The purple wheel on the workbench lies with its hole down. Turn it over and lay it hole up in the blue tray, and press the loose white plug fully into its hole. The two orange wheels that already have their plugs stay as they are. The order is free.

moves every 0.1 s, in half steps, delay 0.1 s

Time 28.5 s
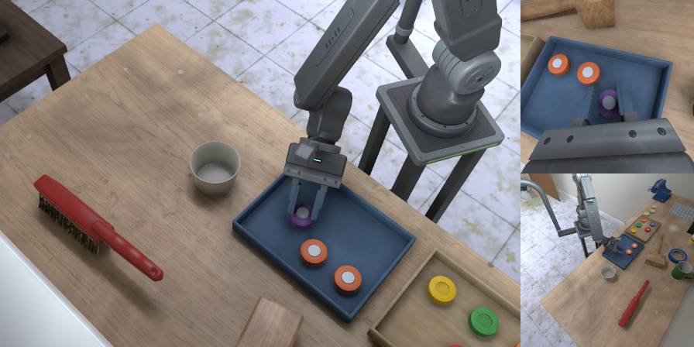C557 R528709364479562425404500527029

R500496500
R500490502
R502490502
R502494502
R500496500
hold
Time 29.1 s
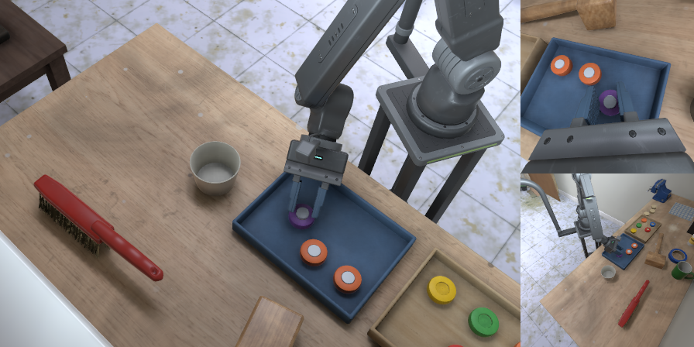C557 R529707365479562425404500527029

hold
R500500500500500500471
hold
hold
hold
hold
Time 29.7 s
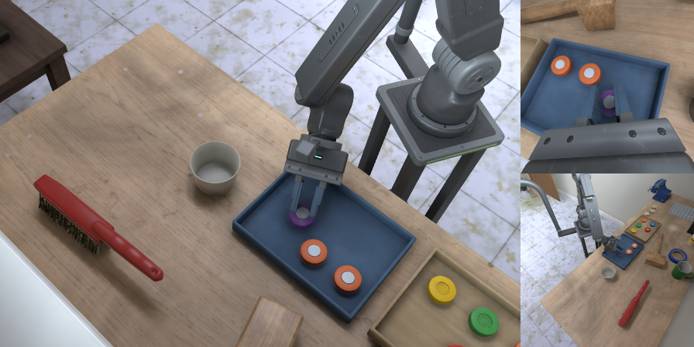C557 R528707365479562425404500527017

hold
hold
hold
R500506500
R500512500
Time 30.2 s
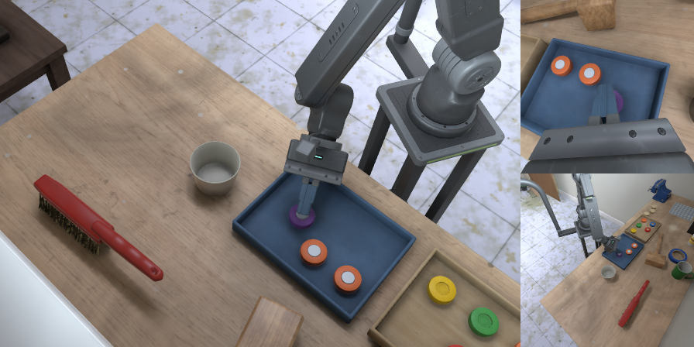C557 R528708365479562425404500527000

R500516500
R502518502
R504522502
R504524500
R504522500
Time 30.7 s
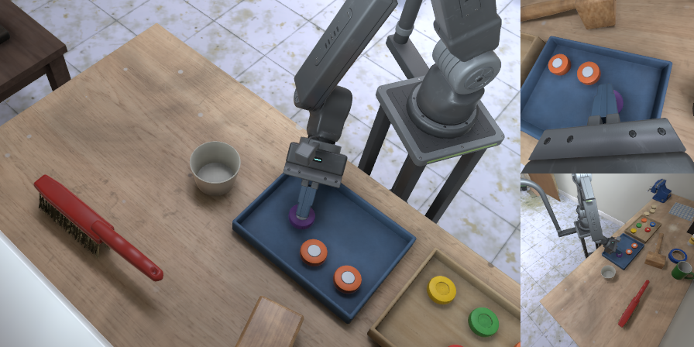C557 R528709364478561424404499527000

R504524502
hold
hold
hold
R506512500
R506500502
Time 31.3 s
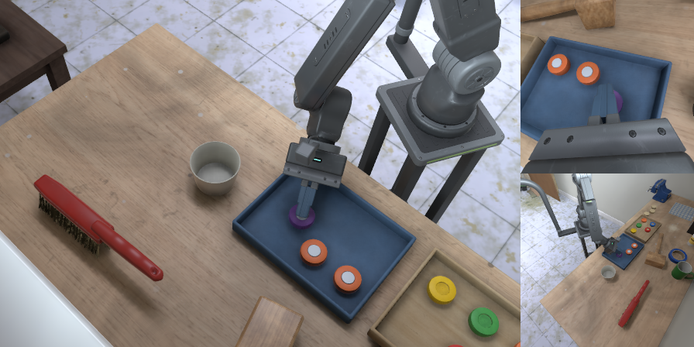C557 R528709365478561424404499527000

R506470508
R503438514502500498540
R505420526500500500540
R506422536500500500540
R506438534500500500540
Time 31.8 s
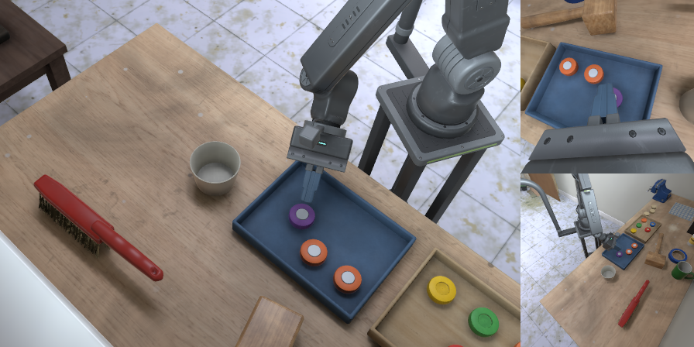C557 R529699368479562425404500527000

R505456522500500500540
R503476510500500500540
R502488504500500500532
hold
hold
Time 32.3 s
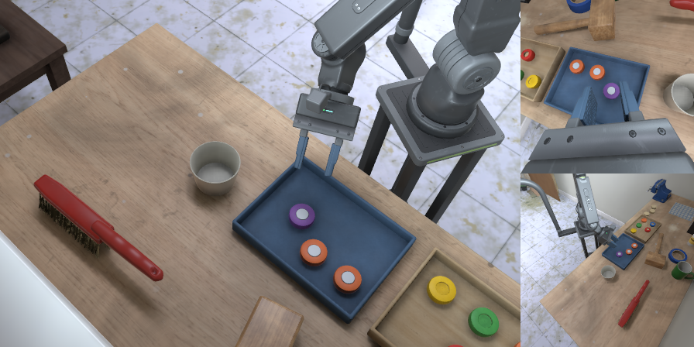C557 R531689373479562425404500527043

hold
hold
hold
hold
hold
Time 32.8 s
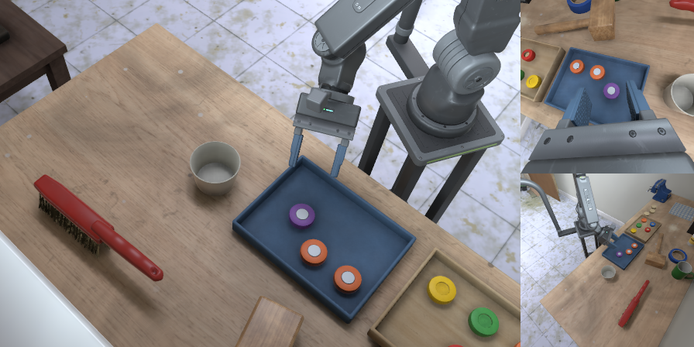C557 R531688373479562425404500527057

hold
hold
hold
hold
hold
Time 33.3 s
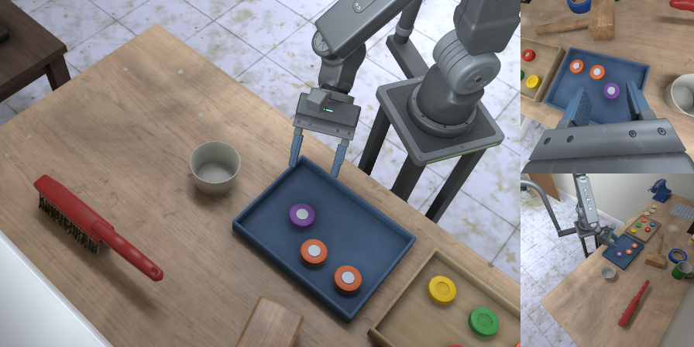C557 R531688373479562425404500527057

done
